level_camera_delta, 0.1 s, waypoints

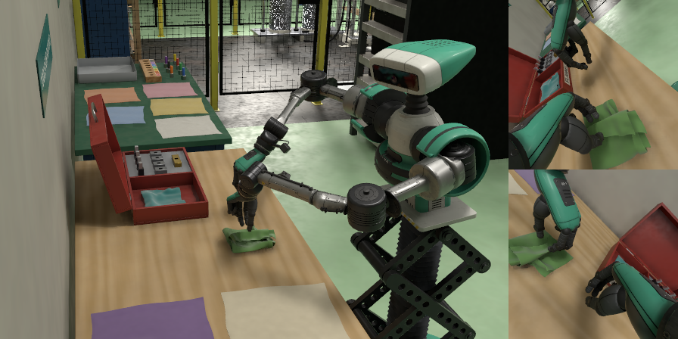R -3 863 1751, 0 100 0, -90 0 -43, 3, tips 14 37 125, 24 56 125, 6 56 126, -10 41 66, -22 39 60. L -1 892 1584, 3 100 -8, 35 -9 -93, 26, tips 15 -26 124, 23 -67 126, 6 -68 125, -10 -40 66, -22 -39 59. Base. Camera 951, 1 41 91, 100 -2 0

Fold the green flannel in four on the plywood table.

R500501499500499501499t500500500i500500500m500500499r500500500l500500500 L506490486506503502500t500500501i500500500m500498500r500500499l500500500 B500500500
